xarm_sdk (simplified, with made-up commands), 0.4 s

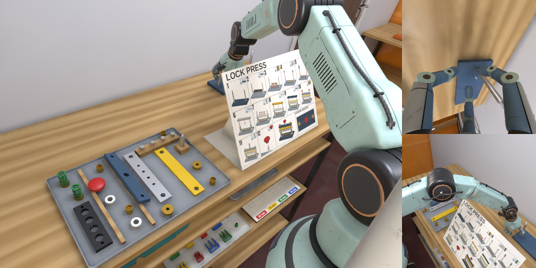R 674 -303 74, 37 -16 -91, 84 -35 40, 43, tips 0 -30 147, 26 15 147, -26 15 147. Base. Camera -29 428 612, 57 -52 -64, -61 -79 9
arm.set_servo_cartesian([673.7, -302.8, 74.3, 156.1, 0.0, 67.4])
arm.set_gripper_position(260)
arm.move_thumb(0.0, -29.7, 146.6)
arm.move_index(25.8, 14.9, 146.8)
arm.move_middle(-25.9, 14.5, 146.6)
base.move(0.0, 0.0, 0.0)

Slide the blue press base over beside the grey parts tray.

arm.set_servo_cartesian([686.0, -308.4, 71.9, 155.6, -0.2, 67.4])
arm.set_gripper_position(262)
arm.move_thumb(0.0, -29.5, 146.8)
arm.move_index(26.1, 15.0, 146.9)
arm.move_middle(-26.2, 14.6, 146.7)
base.move(-0.1, 0.0, 0.0)
